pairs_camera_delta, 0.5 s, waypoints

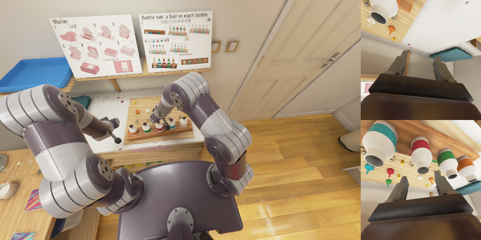R -151 -12 788, -31 18 93, -74 57 -36, 68. L -408 19 711, -36 -14 92, -86 42 -28, 68. Base. Camera 807, 0 -55 -84

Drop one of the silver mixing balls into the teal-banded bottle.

R: position x=+53 y=-41 z=+94 rotation rx=-18.4 ry=+11.0 rz=-16.4 | L: position x=+0 y=+0 z=+1 | base forward=+0 left=+0 turn_left=+0.0
